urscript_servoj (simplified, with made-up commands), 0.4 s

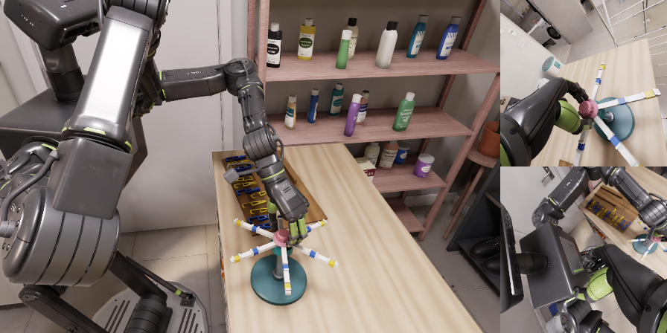R joints 114 38 -55 107 -25 99 -111, 171 -92 528, -82 1 -57, 42 68 -60, 49, tips 15 15 124, 21 79 125, 4 79 125, -12 80 122, -27 82 110. L joints 98 16 -102 94 70 -52 48, 509 -70 185, 1 0 -100, -76 65 -1, 39, tips 15 -19 124, 24 -74 125, 7 -74 125, -10 -40 66, -21 -39 59. Torso joints 463. Base. Camera 487 -596 759, -9 80 -59, 99 13 2
right: servoj([1.9942, 0.6621, -0.9681, 1.8681, -0.4358, 1.7293, -1.9360])
right: rq_move(124)
right: set_thumb([0.015, 0.015, 0.124])
right: set_index([0.021, 0.079, 0.125])
right: set_middle([0.004, 0.079, 0.125])
right: set_ring([-0.012, 0.080, 0.122])
right: set_little([-0.027, 0.082, 0.110])
left: servoj([1.7116, 0.2736, -1.7817, 1.6355, 1.2148, -0.9003, 0.8318])
left: rq_move(150)
left: set_thumb([0.015, -0.019, 0.124])
left: set_index([0.024, -0.074, 0.125])
left: set_middle([0.007, -0.074, 0.125])
left: set_ring([-0.010, -0.040, 0.066])
left: set_little([-0.021, -0.039, 0.059])
set_torso([0.463])
set_base([0.000, 0.000, 0.0000])

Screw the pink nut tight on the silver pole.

right: rq_move(123)
right: set_index([0.021, 0.080, 0.125])
right: set_ring([-0.012, 0.079, 0.122])
left: servoj([1.7033, 0.0795, -1.7553, 1.5858, 1.0396, -1.4231, 1.6636])
left: rq_move(149)
left: set_thumb([0.015, -0.020, 0.124])
left: set_middle([0.007, -0.073, 0.125])
left: set_ring([-0.010, -0.041, 0.066])
left: set_little([-0.021, -0.040, 0.060])
set_base([0.000, 0.000, 0.0003])
